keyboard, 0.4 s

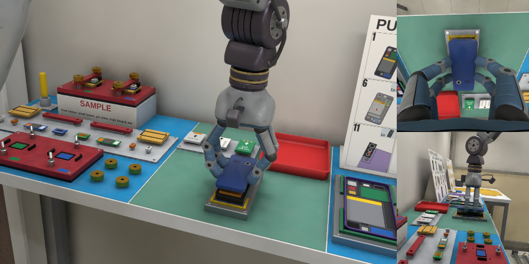R 89 340 614, 0 100 0, -95 0 31, 40, tips 18 -27 146, 18 30 146, -18 29 146, -18 -27 146. Camera 391, 2 41 91, 100 -6 0

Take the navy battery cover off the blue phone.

> d8 r3 s3 x15 thumb 0 -5 5 index 0 6 7 middle 0 5 7 ring 0 -5 7
